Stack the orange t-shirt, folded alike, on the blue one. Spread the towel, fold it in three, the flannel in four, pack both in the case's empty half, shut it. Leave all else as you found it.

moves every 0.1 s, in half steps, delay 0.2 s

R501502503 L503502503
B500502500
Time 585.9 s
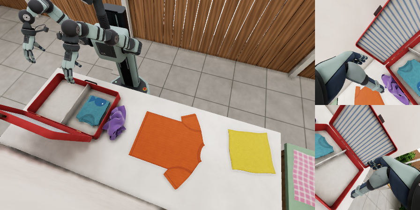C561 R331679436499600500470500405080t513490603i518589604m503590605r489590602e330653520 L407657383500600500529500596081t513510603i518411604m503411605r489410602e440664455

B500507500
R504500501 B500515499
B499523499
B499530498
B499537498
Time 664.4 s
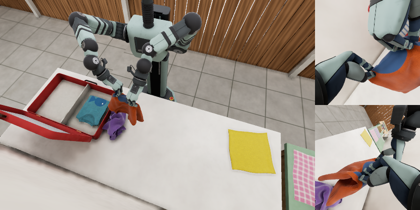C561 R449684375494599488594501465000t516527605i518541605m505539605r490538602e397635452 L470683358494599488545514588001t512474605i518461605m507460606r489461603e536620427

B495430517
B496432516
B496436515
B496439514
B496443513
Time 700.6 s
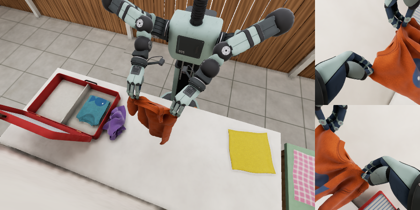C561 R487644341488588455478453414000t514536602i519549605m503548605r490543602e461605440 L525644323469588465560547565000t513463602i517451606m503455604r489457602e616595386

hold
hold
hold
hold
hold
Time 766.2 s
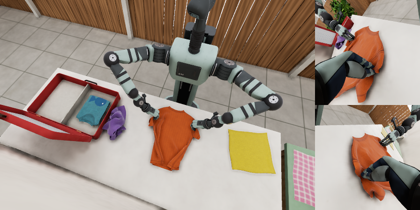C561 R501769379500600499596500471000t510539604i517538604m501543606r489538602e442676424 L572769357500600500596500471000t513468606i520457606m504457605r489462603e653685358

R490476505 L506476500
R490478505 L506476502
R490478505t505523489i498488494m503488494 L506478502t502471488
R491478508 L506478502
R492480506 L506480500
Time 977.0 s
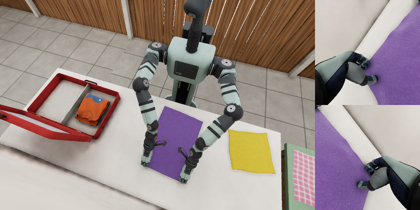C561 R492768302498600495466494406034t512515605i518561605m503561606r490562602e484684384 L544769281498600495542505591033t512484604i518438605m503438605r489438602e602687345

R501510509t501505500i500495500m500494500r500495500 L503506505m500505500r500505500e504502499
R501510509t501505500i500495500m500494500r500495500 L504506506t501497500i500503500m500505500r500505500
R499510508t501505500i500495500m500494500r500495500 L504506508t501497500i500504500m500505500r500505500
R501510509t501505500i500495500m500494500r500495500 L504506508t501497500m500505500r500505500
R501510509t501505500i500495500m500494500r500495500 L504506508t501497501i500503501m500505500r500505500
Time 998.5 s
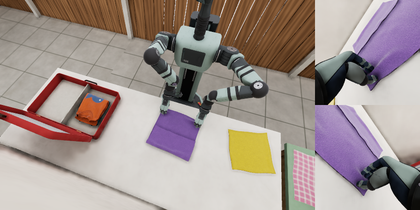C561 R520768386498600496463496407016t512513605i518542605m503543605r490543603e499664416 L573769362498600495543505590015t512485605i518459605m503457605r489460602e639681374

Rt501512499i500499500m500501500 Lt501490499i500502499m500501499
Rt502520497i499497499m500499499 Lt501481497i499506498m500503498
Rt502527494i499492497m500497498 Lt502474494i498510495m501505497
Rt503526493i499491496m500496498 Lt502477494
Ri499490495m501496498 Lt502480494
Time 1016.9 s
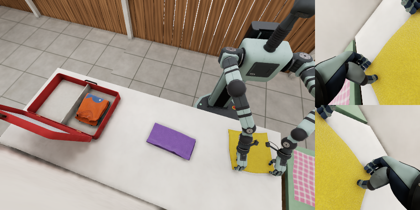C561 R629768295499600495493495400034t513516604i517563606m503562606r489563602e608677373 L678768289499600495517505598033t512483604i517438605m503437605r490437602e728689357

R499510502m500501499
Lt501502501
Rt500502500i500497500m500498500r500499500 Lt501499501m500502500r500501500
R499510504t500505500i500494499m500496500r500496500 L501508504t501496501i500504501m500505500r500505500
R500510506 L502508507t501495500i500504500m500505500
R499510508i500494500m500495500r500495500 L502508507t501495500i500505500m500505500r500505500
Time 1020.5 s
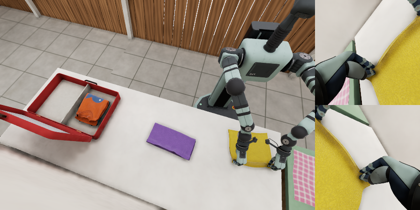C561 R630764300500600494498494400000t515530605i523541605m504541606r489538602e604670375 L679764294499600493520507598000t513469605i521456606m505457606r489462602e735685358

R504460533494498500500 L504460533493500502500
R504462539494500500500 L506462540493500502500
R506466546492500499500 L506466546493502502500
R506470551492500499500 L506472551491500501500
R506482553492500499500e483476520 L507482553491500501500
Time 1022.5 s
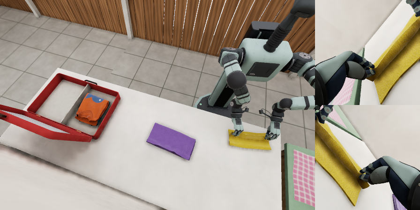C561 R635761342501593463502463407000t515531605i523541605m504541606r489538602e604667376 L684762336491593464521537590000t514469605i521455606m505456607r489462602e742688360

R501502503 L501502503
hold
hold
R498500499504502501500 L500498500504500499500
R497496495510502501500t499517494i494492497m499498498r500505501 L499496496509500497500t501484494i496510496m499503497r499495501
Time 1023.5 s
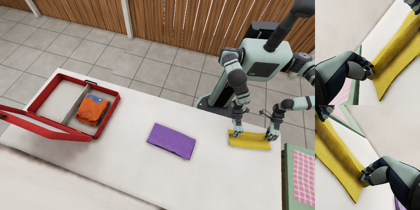C561 R634761341500596474502474404018t513524605i519552607m503557607r488557603e602660380 L684762335494597474522526594019t513476605i519446607m503442606r488444604e745682361

R501498490520500498500t500497500m500503499 L497500491518500496500t500503500
R499502491521500501500 L499500491520500496500
R499502491521500501500 L499500491520500496500i500501500
R499502491519498500500 L499502491518500496500
R499502489519500500500 L497504491518500496500
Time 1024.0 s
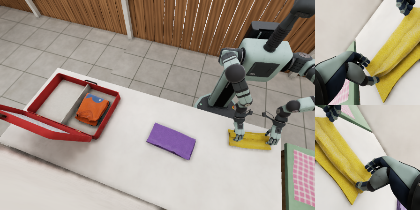C561 R634761338500600492502492400044t513511605i518568605m503567605r489568602e600657382 L683761332498600492522508597045t513489605i518432605m503433605r489432603e746679362

R499504491521500501500 L497504491520500496500
R501504492521500501500 L499504491520500496500
R499506491521500501500 L499506491520500496500
R499508491519500500500 L499508491518500496500
R499508491517500499500 L499508491516502495500
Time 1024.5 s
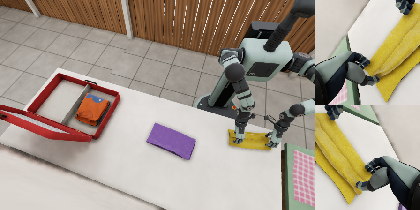C561 R634762336500599510502510401044t513511605i518568605m503567605r489568602e600657382 L683762330502599510522490597044t513489605i518432605m503433605r489432603e744678361

R500508494516500501500 L498508493516502495500
R499508496513500500500 L499506496514500496500
R501506498508500501500 L501506498509500499500
R498504499504500499500 L500504500
hold
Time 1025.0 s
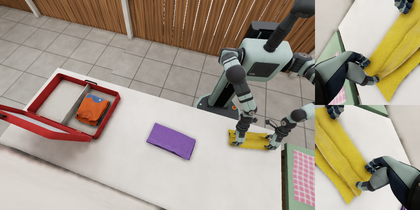C561 R634764334500597525501525403044t513511605i518568605m503567605r489568602e601659381 L683763328506597524522475594044t513489605i518432605m503433605r489432603e740678361

R500500500500500500500
hold
R501500503
R500502506502500501500 L500502506503500499500
R501504511506500500500 L500504513507500498500
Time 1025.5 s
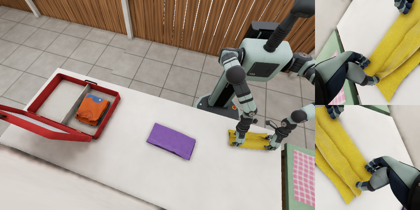C561 R634764334500597526502526403044t513511605i518568605m503567605r489568602e601659380 L683764328505597525522474594044t513489605i518432605m503433605r489432603e740678360

R501504517508500501500 L501504517509498499500
R502504520508500501500 L502504520509498497500
R503502522508500501500 L503502522509500497500
R503502522508500501500 L503502522507500498500
R503502522508500501500 L503502522507500498500
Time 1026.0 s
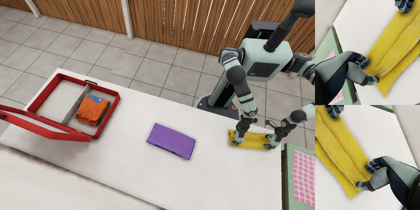C561 R634764338499595532501532405044t513511605i518568605m503567605r489568602e602659381 L683764332507595531521468592044t513489605i518432605m503433605r489432603e739678360

R503502522508500501500 L503502522507500498500
R503500522 L501500522
R502500524503500499500 L503498522
R502498524 L502498524
R501498523 L503498522
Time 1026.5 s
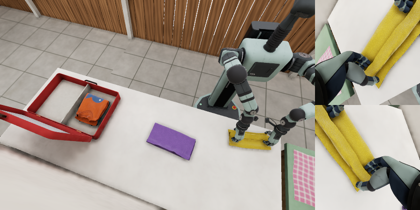C561 R635764343499593537501537407044t513511605i518568605m503567605r489568602e602657381 L684764337508593536521463591044t513489605i518432605m503433605r489432603e740677361

R501496522 L503496522
R501494522 L503494522e506500502
R503494522 L501494522
R503494522 L503494522
R504494520 L503494522
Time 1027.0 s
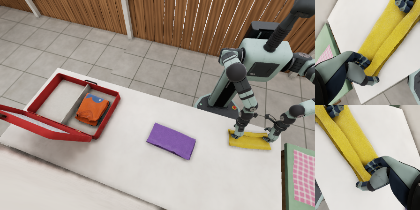C561 R636763349500593538501538407044t513511605i518568605m503567605r489568602e601655383 L685763343508593536521463591044t513489605i518432605m503433605r489432603e742677361

R503496522 L503496522
R502496524e494496504 L501498522
R502496524e492496504 L501496522
R501498522 L503496522
R501498522 L502498524
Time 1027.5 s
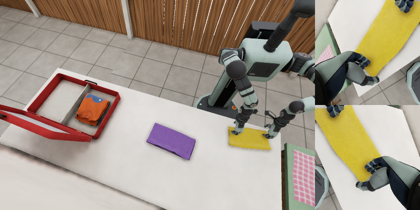C561 R637761354500593538501538407044t513511605i518568605m503567605r489568602e600653384 L685761348508593536521463591044t513489605i518432605m503433605r489432603e743675362

R503496522 L503498522
R503496522 L503496522
R503498522 L503496522
R503498522 L501498522
R503498522 L501498522
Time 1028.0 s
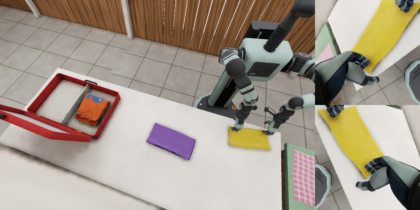C561 R637760359500593537501537407044t513511605i518568605m503567605r489568602e599651385 L686760353508593536521463591044t513489605i518432605m503433605r489432603e744674362

R502498520 L502498520
R501498515 L501498515
R501498511 L503500511
R500500506
hold
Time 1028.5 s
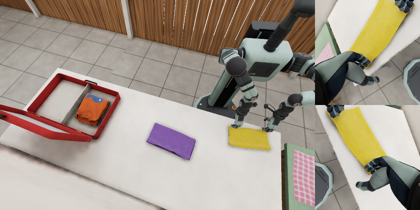C561 R638759364500593537501537407044t513511605i518568605m503567605r489568602e600650386 L686759358508593536521463591044t513489605i518432605m503433605r489432603e744672363

L499500502
hold
R499502502497500501500 L499502502
R500504500491500501500 L500504500493500502500e504508499
R499506496483500501500 L499508496484500505500
R498512493473500499500 L499510491473500506500
R497514491466500499500 L499514489466500506500
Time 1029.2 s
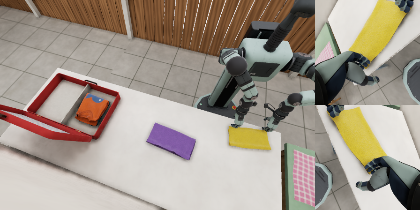C561 R638759364499594534501534406044t513511605i518568605m503567605r489568602e600650386 L686760358507594533521466592044t513489605i518432605m503433605r489432603e744674363

R497516489465500499500 L499516489464500507500e479502493
R498516487463500498500 L497518489465500509500e473500493
R498520487463502498500 L498518487465500509500e461502491
R496520488464502501500 L498518487464500507500e447504488
R496518488466500499500 L500518487466500506500e430502489
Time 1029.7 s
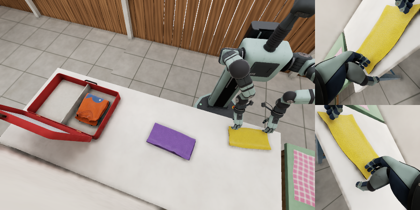C561 R637763359500600504502504400044t513511605i518568605m503567605r489568602e606655382 L686763353501600504522495597044t513489605i518432605m503433605r489432603e738675361

R496518488471500499500 L500518487470500507500e416502493
R497516491477500501500 L499514489477500505500e418502498
R501512492481500500500 L498510493484500505500e432506500
R501506492 L498506493489500503500e455502502
R499504491494500500500 L499504491e478494503
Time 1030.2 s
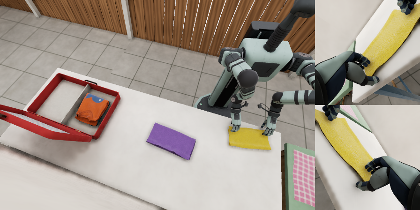C561 R636767355500598479502479402044t513511605i518568605m503567605r489568602e621665376 L685767349495598479522521595044t513489605i518432605m503433605r489432603e719676359

R497502489 L499502489496500499500e492488504
R500502487 L499502485e505486504
R499502485t500501500 L499504485t500499499e518486502
R497502484 L499504485
R497502484 L499504485t500498499
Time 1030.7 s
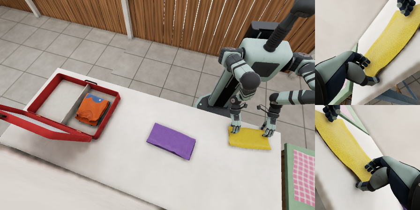C561 R636767352500597475502475403045t512510605i518568605m503567605r489568602e619665376 L685767346495597475522526594045t513490605i518432605m503433605r489432603e717673360

R499502485498500499500 L497502484499500502500
R500502487 L499502485
R500502487t500501500 L499500489
R499502489 L499500491t499500501
R498502493
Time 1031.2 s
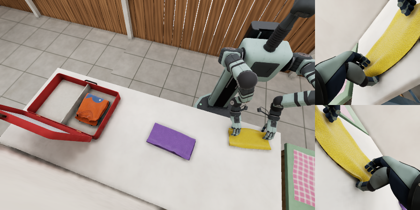C561 R636767348500597474502474403044t513511604i518568605m503567605r489568602e615663376 L685767342494597475522526594043t513488604i518432605m503433605r489432603e723672360

L499502497
hold
Rt500501500
hold
Rt500502500i500498500m500498500r500498500 Lt500499500i500502500m500502500r500502500
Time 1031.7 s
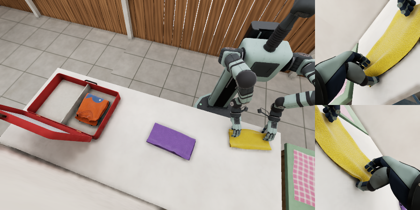C561 R635767347500597474502474403044t513511604i518568605m503567605r489568602e614663376 L684767341494597475522526594044t512489605i518432605m503433605r489432603e724671360

R501504504t500505500i500495500m500495500r500495500 L501504504t500495500i500505500m500505500r500505500
R500506506 L502506507i500505500m500505500r500505500
R499506508t500505500i500495500m500495500r500495500 L501506509t500495500i500505500m500505500r500506500
R499506508t500504500i500495500m500495500r500495500 L502506507t500495500i500505500m500505500r500506500
R499504508t500504500i500495500m500495500r500495500 L502504507t500495500i500505500m500505500r500506500
R500504506t500504500i500495500m500495500r500495500 L502504507t500495500i500505500m500505500r500506500
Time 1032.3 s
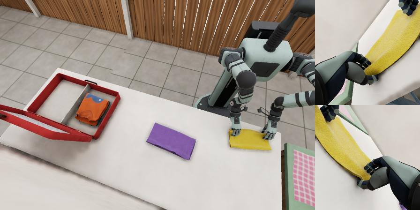C561 R635767348501597474502474403032t513517604i518562605m503561605r489562602e615664376 L685768342494597475522526594033t513484605i518439605m503439605r489439603e723672360

R500504506t500504500i500495500m500495500r500495500 L501504509t500495500i500505500m500505500r500506500
R501502509i500495500m500495500r500495500 L501504509t500495500i500505500m500505500r500506500
R501502509t499504500i500495500m500495500r500495500 L501502509t500495500i500505500m500506500r500506499
R501502509t499504500i500495500m500495500r500495500 L501502509t500495500i500506500m500506500r500506499
R499502510t500504500i500495500m500495500r500495500 L501502509t500495500i500506500m500506500r500506500
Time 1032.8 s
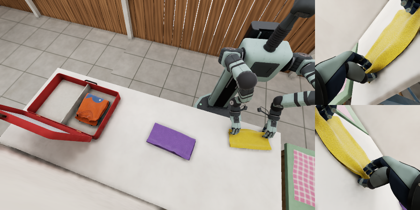C561 R635768349501597474502474403020t513522604i518555605m503554605r489554602e616664376 L685768343494597475522526594018t513477605i518446606m503446606r489448603e721673360

R499502510t500505500i500494500m500495500r500495500 L502502507t500494500i500506500m500506500r500505500
R499502508t500505500i500494500m500495500r500495500 L501502509t500494499i500507499m500507499r500505500
R501502509t500505500i500494500m500494500r500495500 L501502509t499493499i500507499m500507499r500506500
R501502509t500506500i500493500m500494500r500494500 L501502509t499493499i500507499m500507499r500506500
R499502508t500506500i500492499m500493499r500494500 L501502509t499497500i500507499m500507499r501506500
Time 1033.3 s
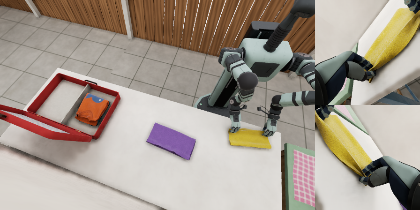C561 R635768351501597474502474403009t512527605i518549606m503548606r489547602e617665375 L685768345494597475522526594006t513472605i518452606m503453606r489456602e719673360

R500504506t500508500i500491498m500492499r500494500 Lt500499499i500505499m500508498
Rt500504499i499495499m500492499r500495500 Lt500491498i499507498m501505498
Rt501511497i499492497m501495497 L501504503t501482494i499510496m501506496
Rt501521494i498488496m501492496 Lt502475491i498514494m501507495
Rt503528490i498484494m501490495 Lt502475490i498515494m501508495
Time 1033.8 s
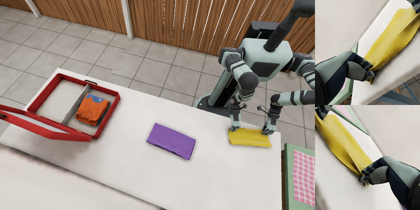C561 R636767352501596474502474404005t512526606i518544606m503544608r489539603e618665375 L685768346494597475522526594004t513472605i518454606m503456607r490461603e718674360

Rt503528489i498484493
Rt503527489
hold
hold
R497498503 L499496502
R497490503 L501488503
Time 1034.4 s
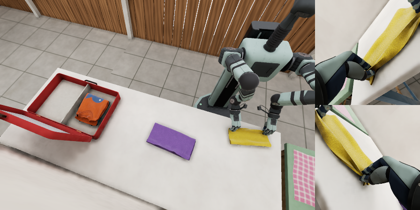C561 R636767352501596474502474404003t512529606i517545606m501544607r489539603e618665375 L685768346494597475522526594002t512470605i514454606m504456606r490461603e718674360

R497486503 L502482501
R499482504 L502480501
R499480502 L501482503
R499482502 L501482503
R499490502
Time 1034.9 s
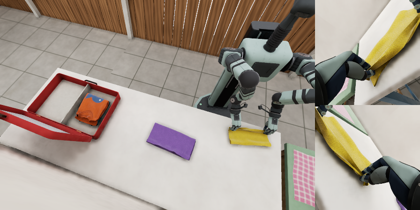C561 R635764352501597474502474403002t512529606i517544606m501544607r489539603e617661377 L685764346494597475522526594002t513470605i514454606m504456606r490461603e719669361

L499496502
hold
hold
R501494498 L501494498
R501484492502500501500 L499484496503500499500e530486506
R501476485504500501500 L497476491
